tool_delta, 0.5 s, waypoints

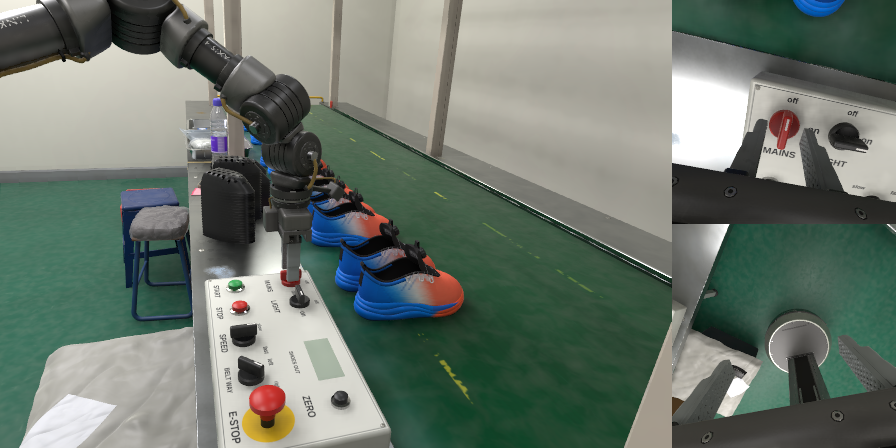R -310 61 62, 0 100 0, -47 0 -88, 110. L -62 376 722, 0 100 -1, 29 -1 -96, 36. Camera 1236, 2 37 93, 100 -5 0

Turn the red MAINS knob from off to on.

R500501500 L500500505500500499464
